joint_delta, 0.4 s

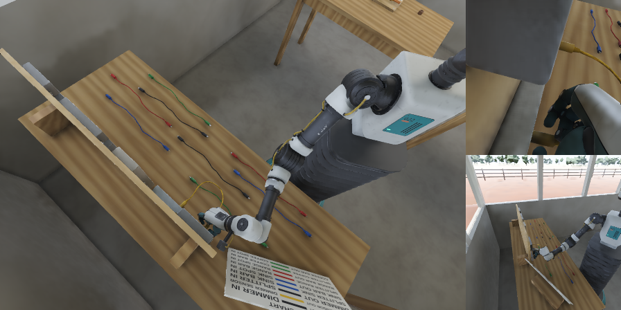R joints 27 22 60 -24 -86 126, 481 -560 75, 34 -25 -91, -58 -81 0, 14, tips 17 26 107, 18 67 108, 6 44 72, -10 40 62, -22 40 57. Torso joints 427. Base. Camera 545 -540 1009, -39 2 -92, -20 97 11

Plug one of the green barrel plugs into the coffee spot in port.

R436519633528450466498t500500500i500499500m500499502r500500503l500500502 B500500500
